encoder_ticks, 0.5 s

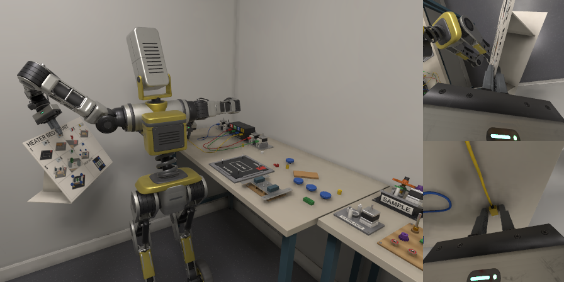R joints 77 70 -92 115 -117 63 -131, 457 -300 15, 38 2 -92, -5 100 0, 26. L joints 10 134 -28 107 -33 95 138, 219 421 220, -39 -33 -86, 44 75 -49, 3. Torso joints 339. Base. Camera -1132 318 573, 84 -43 -32, -46 -89 0
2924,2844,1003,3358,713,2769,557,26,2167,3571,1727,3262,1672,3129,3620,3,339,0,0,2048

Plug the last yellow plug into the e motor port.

2945,2856,1019,3376,737,2799,553,0,2167,3570,1727,3260,1674,3132,3619,0,339,0,0,2048
